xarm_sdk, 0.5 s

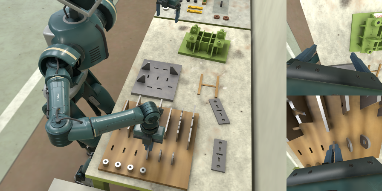R 447 -358 908, 0 1 -100, 100 0 0, 5. L 360 440 1019, -1 1 -100, 93 -36 -1, 110. Base. Camera 589 -1012 1875, -17 68 -71, 97 25 0
right.set_servo_cartesian([447.2, -357.6, 907.7, -179.8, -0.4, 89.9])
right.set_gripper_position(41)
left.set_servo_cartesian([359.6, 439.6, 1019.4, -179.5, -0.3, 68.8])
left.set_gripper_position(850)
base.move(0.0, 0.0, 0.0)

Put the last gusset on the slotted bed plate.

right.set_servo_cartesian([447.8, -324.9, 988.2, -179.5, -0.4, 97.5])
right.set_gripper_position(3)
left.set_servo_cartesian([359.6, 439.5, 1019.6, -179.5, -0.3, 68.8])
